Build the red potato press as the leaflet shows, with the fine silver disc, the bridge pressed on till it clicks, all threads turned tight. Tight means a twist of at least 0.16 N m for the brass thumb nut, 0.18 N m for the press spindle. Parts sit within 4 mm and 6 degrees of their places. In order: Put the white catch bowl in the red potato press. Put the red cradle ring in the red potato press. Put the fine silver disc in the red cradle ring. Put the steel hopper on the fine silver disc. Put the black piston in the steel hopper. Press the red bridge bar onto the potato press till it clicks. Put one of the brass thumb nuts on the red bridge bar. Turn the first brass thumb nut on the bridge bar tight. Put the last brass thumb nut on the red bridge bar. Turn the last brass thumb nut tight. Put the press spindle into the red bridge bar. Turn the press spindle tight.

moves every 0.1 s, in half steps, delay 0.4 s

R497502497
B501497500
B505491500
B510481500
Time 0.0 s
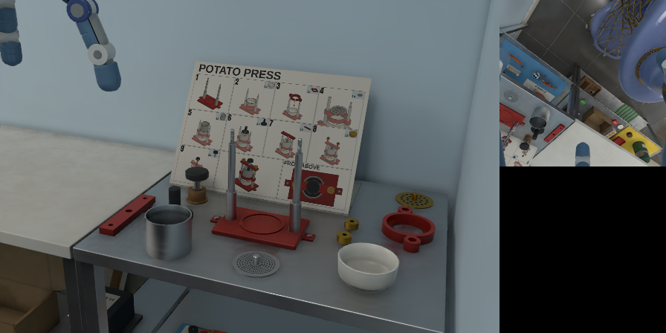C522 R453523358500600500401500514142t500418647i571541647m429541647e383495323

B515471500
B519463500
B523455500
B526449500
B527444500
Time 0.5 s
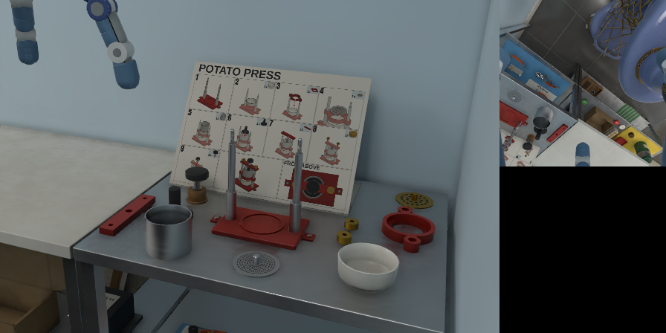C522 R460523361501600500401501514142t500418647i571541647m429541647e391495326

B531440500
B533437500
B533437500
B532439500
B530442500
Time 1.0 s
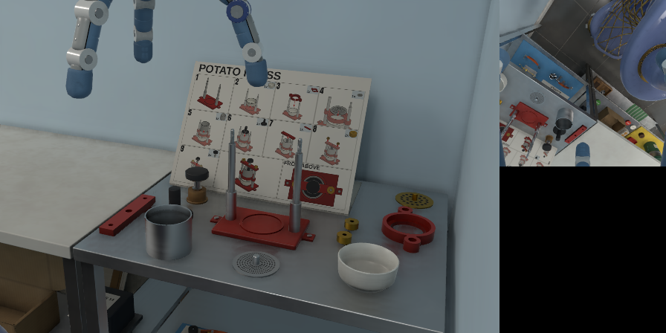C522 R489524371500600500401500514142t500418647i571541647m429541647e420493339

B528447500
B524453500
B521460500
B516468500
B512478500
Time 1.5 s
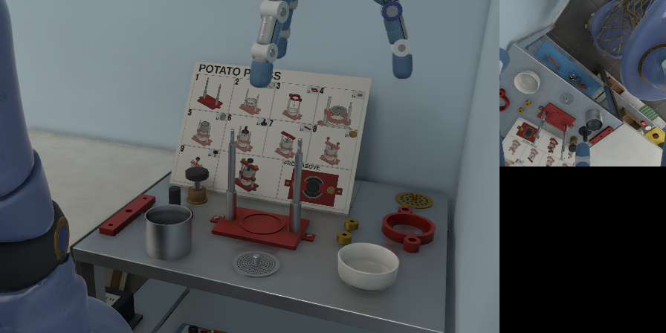C522 R525524382500600500401500514142t500418647i571541647m429541647e453493350

B506488500
hold
hold
hold
hold
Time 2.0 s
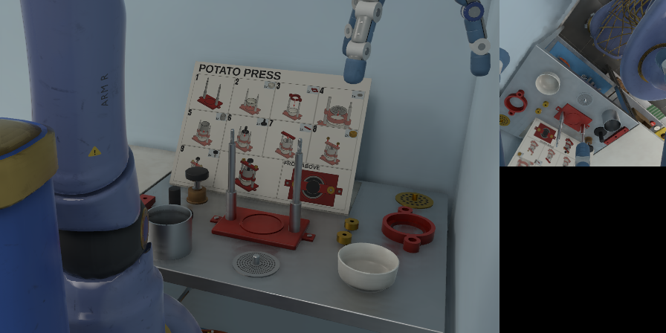C522 R538524386500600500401500514142t500418647i571541647m429541647e469493355

hold
hold
R504520515t500505500i495497500m505497500
R508542530t500511500i491495500m509495500
R514566548t500512500i490494500m510494500
R517584560500502500500t500507501i497498501m503498501
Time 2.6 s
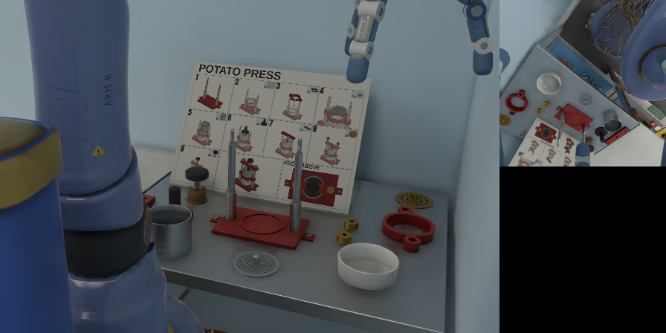C522 R537524386500600500401500514142t500418647i571541647m429541647e469493355

R519596570t500512503i482490503m518490503
R520600573501502498500t500498499i498499499m502499499
R519600574t500498498
R518600572503502499500t500497498i505503498m495503498
R517590565t500513501i484491500m516491500
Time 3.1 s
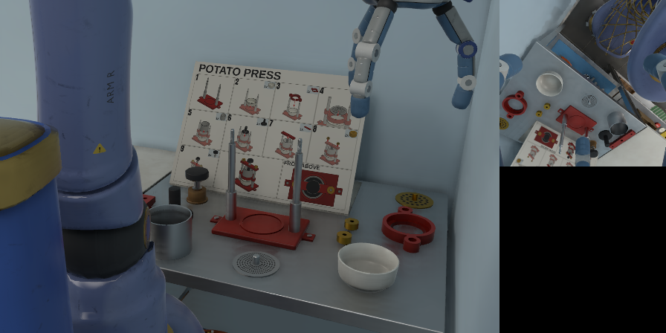C522 R540539397499600499401499515125t500430647i562535648m438535648e471492360

R517576556502502496500t500501500i501501500m499501500e528500541
R518572552502502496500e558512493
R521584560
R523598572501502498500
R520604577501504498500
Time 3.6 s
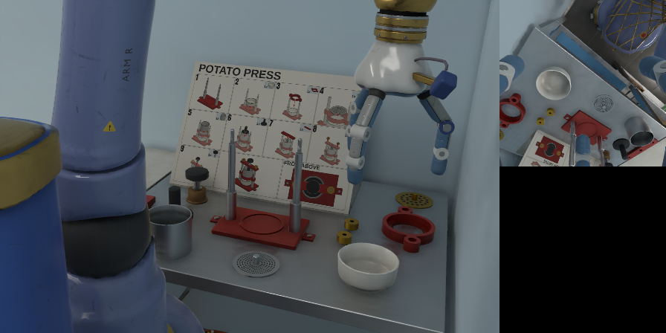C522 R544564414499600499401499517104t500437648i551529648m450529648e476490376

R519602574
R519598570e584544533
R517588565
R515568550502502496500
R509548535
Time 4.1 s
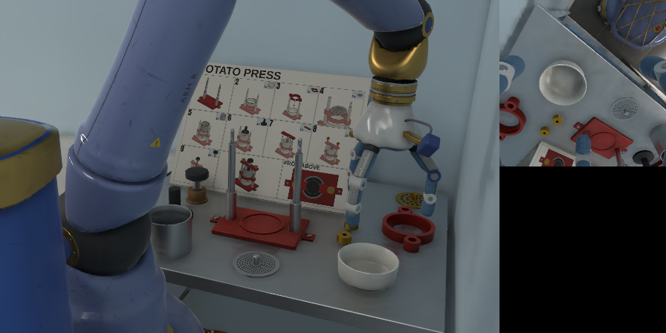C522 R549588430499600499402499519119t500432647i558534647m442534647e502499374

R505526518
hold
hold
hold
hold
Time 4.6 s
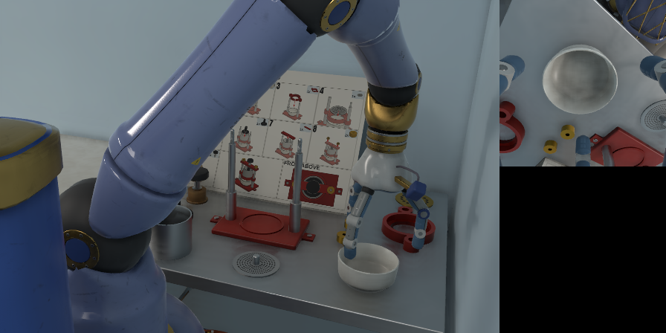C522 R553606443499600499402500520120t500432647i558534647m442534647e515508381

hold
R499498502
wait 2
R500502500t500501500
R498522504
R495542506t500510501i490494501m510494501
R497550507t500502500i499499500m501499500
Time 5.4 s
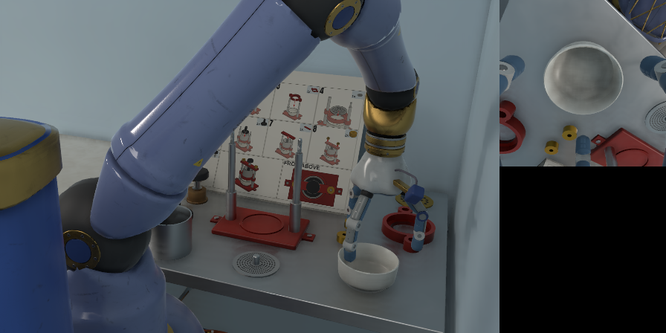C522 R553606444500600500402500520120t500432647i558534647m442534647e515508381

R497546503t500505501i494496501m506496501e517514512
R499536502t500515500i481489500m519489500e512512512
R500528500t500499500i498499500m502499500e508508506
Rt500508499i489494499m511494499
Rt500491499i511506498m489506498
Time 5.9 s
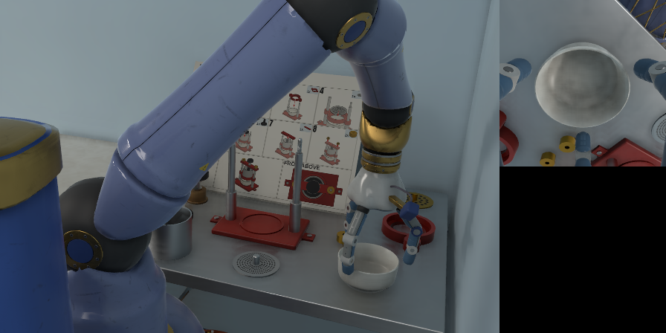C522 R552616445500600500402500520108t500438647i553531648m447531648e519511383

R500500500t500494499i509505498m491505498
Rt500492500i511506499m489506499
Rt500497500i504502500m496502500
Rt500507500i498499500m502499500
Rt500510500i496497500m504497500
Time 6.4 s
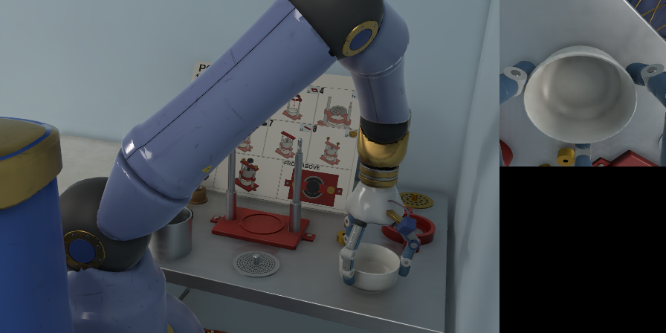C522 R552619445500600500402500520108t500437647i553531647m447531647e520512384

R500498500t500507500
Rt500502500i496497500m504497500
R500498500t500499500i495498500m505497500
Ri495498500
Rt500501500i495498500m505498500
